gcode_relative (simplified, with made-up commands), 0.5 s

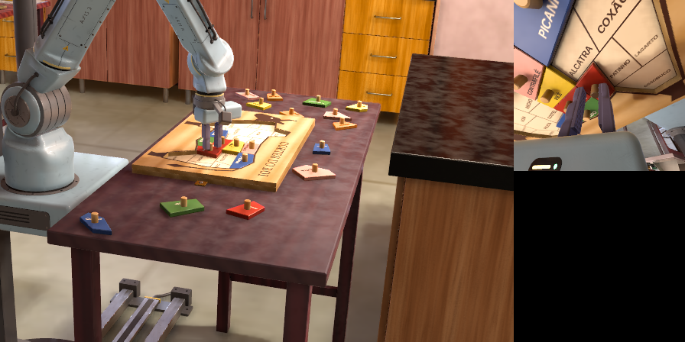R 399 151 39, 1 0 -100, -63 -78 0, 20. Base. Camera 849 -1406 575, -20 92 -35, 97 23 5

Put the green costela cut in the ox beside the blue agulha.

G91 G1 X-2.2 Y-2.6 Z30.5
